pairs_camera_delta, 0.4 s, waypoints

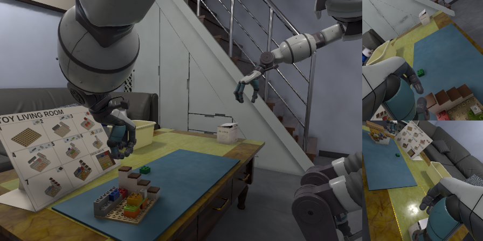R 377 -119 1340, -2 99 16, -98 2 -20, 50, tips 22 23 153, 30 93 155, 6 93 154. L -183 117 740, -2 99 16, -28 15 -95, 1, tips 24 -43 134, 27 -74 136, 9 -55 92. Camera 369, 1 -99 -16

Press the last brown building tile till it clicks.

R: position x=+0 y=+0 z=+0 grip=-1 thumb thumb_x=+0 thumb_y=+0 thumb_z=+0 index index_x=+0 index_y=+0 index_z=+0 middle middle_x=+0 middle_y=+0 middle_z=+0 | L: position x=-21 y=-47 z=-50 rotation rx=-0.1 ry=+0.1 rz=-0.2 grip=+9 thumb thumb_x=+0 thumb_y=+8 thumb_z=+0 index index_x=-1 index_y=-8 index_z=+0 middle middle_x=+0 middle_y=+0 middle_z=+1
